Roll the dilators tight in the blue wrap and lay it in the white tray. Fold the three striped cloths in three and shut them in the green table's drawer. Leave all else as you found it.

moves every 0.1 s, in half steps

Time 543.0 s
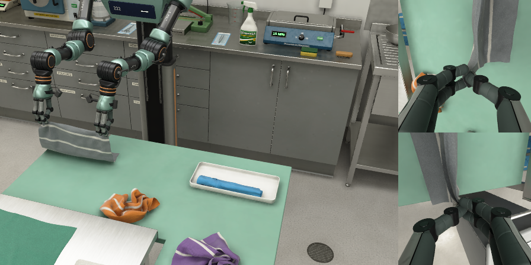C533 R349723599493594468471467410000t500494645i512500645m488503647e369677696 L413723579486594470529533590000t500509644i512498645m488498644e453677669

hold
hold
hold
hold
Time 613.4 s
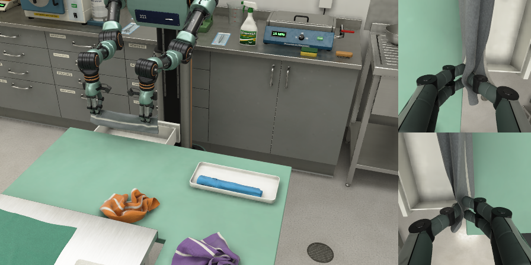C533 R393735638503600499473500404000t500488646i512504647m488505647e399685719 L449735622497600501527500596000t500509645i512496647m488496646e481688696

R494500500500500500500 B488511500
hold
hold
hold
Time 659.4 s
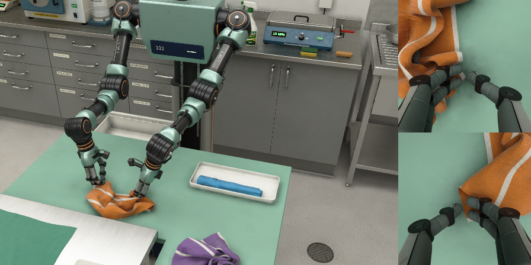C533 R412757551523597498473504404006t500488645i512511646m488512647e416701629 L452757534467593514527495596006t500512646i512489646m488489647e506690597

L514502510504500499500
Rm500514505 L519504515504500499500
L525504519504500499500
L530506522506500498500
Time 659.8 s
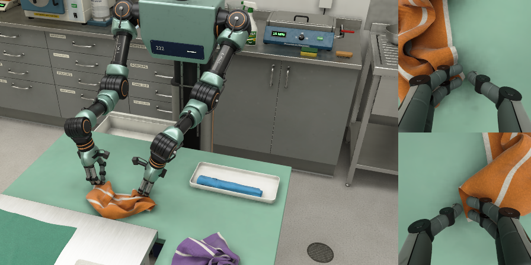C533 R412757551523597498473504404006t500488645i512511646m488512647e416701629 L456757537468593516527493596006t500512646i512489646m488489647e507694600

L531506524506500498500
L531508524506500498500
L532508523507500496500
L532508523507500496500
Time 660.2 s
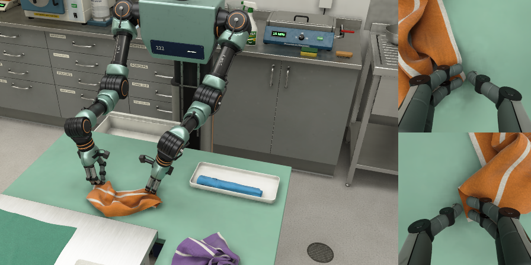C533 R412757551523597498473504404006t500488645i512511646m488512647e416701629 L461757541469593519527490596006t500512646i512489646m488490646e510699604

Rm500513505 L529508520506500498500
L524508518506500498500m500497501
L519506513
Rm500513504 L511506509m500496502
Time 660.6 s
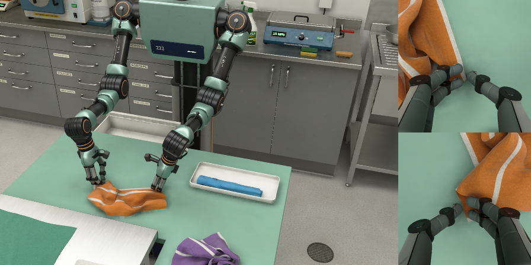C533 R411757551523597498473504404005t500488645i512511646m488511647e416701629 L466757545470593521527487596006t500512646i512489646m488490646e512702606

L506506506
Lm500495502
Rm500513504 L503506503
Lm500495502
Rt500496500i500505501m500517504 Lt500504500i500495500m500490502
R499508504t500487500i500513500m500527502 L503502501503500497500t500513500i500487500m500480502
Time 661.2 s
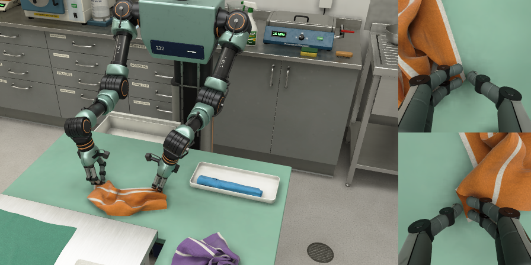C533 R412757551523597498473504404006t500488646i512511646m488512647e416701629 L467757545470593521527487595007t500513646i512489646m488489646e513703607

R499502504504500499500t500483500i500517500m500534501 L503496501503500495500t500512500m500478501
R499492504m500534500 L502486499500500494500m500478501
R499480504t500493500m500526499 L502478499498500492500m500484501
R498470507m500514498 L506472498495498491500m500494500
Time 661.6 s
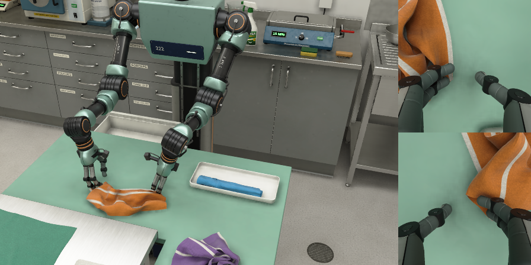C533 R411756551523597499473506404044t500472646i512526646m488541648e416701629 L467755545473594522526485595034t500524646i512477646m488469647e511702607

R499464509499500498500m500491499 L512468498492496488500m500506500
R501466510m500482500 L517472495489494487500m500510499
R500468508499500498500m500481500 L520474490488494489500m500509500
R500474506499500498500 L524480484488494489500
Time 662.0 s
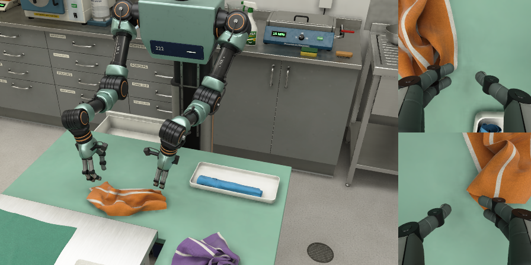C533 R411748552524597499473506404042t500471646i512528646m488534647e416701630 L470749543481597514521490597033t500525646i512476646m488473647e510703609

R500478506497500497500 L527482479490494488500m500503500
R502482508 L529488478490496488500
R502488508 L528490481491496490500
R502492506m500499500 L521496487494498494500
